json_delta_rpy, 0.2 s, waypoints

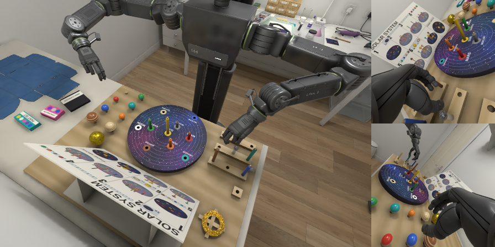R 453 -336 1012, 15 29 -95, 43 84 33, 30, tips 13 18 104, 20 60 105, 5 61 105, -8 34 55, -18 33 50. L 440 241 958, 1 -2 -100, -85 53 -2, 28, tips 13 -19 104, 20 -60 105, 5 -59 105, -8 -33 56, -18 -33 50. Base. Camera 847 221 1488, -57 -23 -79, -45 89 6

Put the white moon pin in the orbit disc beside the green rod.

{"right": {"position": {"x": 0.0, "y": -0.1, "z": -0.1}, "thumb": {"thumb_x": 0.0, "thumb_y": -0.2, "thumb_z": 0.4}, "index": {"index_x": 0.8, "index_y": 0.4, "index_z": 0.5}, "middle": {"middle_x": 0.5, "middle_y": 0.0, "middle_z": 0.1}, "ring": {"ring_x": -0.2, "ring_y": 0.2, "ring_z": 0.1}, "little": {"little_x": 0.0, "little_y": -0.4, "little_z": 0.7}}, "left": {"position": {"x": -5.6, "y": 30.4, "z": -23.0}, "rotation": {"roll": 0.4, "pitch": -0.3, "yaw": 0.8}, "thumb": {"thumb_x": 0.1, "thumb_y": 0.2, "thumb_z": 0.0}, "index": {"index_x": -0.7, "index_y": 0.3, "index_z": 0.0}, "middle": {"middle_x": -0.7, "middle_y": 0.0, "middle_z": 0.0}, "ring": {"ring_x": 0.0, "ring_y": 0.1, "ring_z": 0.0}, "little": {"little_x": 0.1, "little_y": 0.0, "little_z": 0.0}}, "base": {"forward": 0.2, "left": 0.0, "turn_left": 0.0}}
